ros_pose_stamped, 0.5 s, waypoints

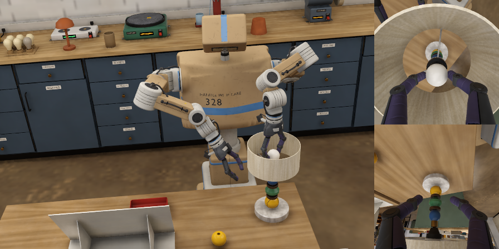R 380 5 173, 23 51 -83, -91 41 0, 56, tips 0 -37 146, 0 36 146. L 440 133 295, 0 0 -100, -58 81 0, 41, tips 0 29 146, 0 -28 146. Base. Camera 1934 -183 1328, -86 0 -51, 4 100 -7
right_pose: {position: {x: 0.3798, y: 0.0047, z: 0.1730}, orientation: {x: -0.520, y: 0.802, z: 0.159, w: 0.248}}
right_gripper: {position: 0.0563}
right_thumb: {thumb_x: 0.0000, thumb_y: -0.0370, thumb_z: 0.1457}
right_index: {index_x: 0.0000, index_y: 0.0359, index_z: 0.1465}
left_pose: {position: {x: 0.4396, y: 0.1326, z: 0.2946}, orientation: {x: -0.306, y: 0.952, z: -0.001, w: 0.001}}
left_gripper: {position: 0.0408}
left_thumb: {thumb_x: 0.0000, thumb_y: 0.0293, thumb_z: 0.1457}
left_index: {index_x: 0.0000, index_y: -0.0281, index_z: 0.1463}
base: {forward: 0.0000, left: 0.0000, turn_left: 0.000}

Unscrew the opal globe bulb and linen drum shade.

right_pose: {position: {x: 0.3802, y: 0.0050, z: 0.1731}, orientation: {x: -0.520, y: 0.802, z: 0.159, w: 0.247}}
right_gripper: {position: 0.0565}
right_thumb: {thumb_x: 0.0000, thumb_y: -0.0373, thumb_z: 0.1457}
right_index: {index_x: 0.0000, index_y: 0.0363, index_z: 0.1465}
left_pose: {position: {x: 0.4413, y: 0.1343, z: 0.2944}, orientation: {x: -0.656, y: 0.755, z: -0.003, w: 0.001}}
left_gripper: {position: 0.0472}
left_thumb: {thumb_x: 0.0000, thumb_y: 0.0337, thumb_z: 0.1458}
left_index: {index_x: 0.0000, index_y: -0.0322, index_z: 0.1464}
base: {forward: 0.0001, left: 0.0002, turn_left: 0.000}
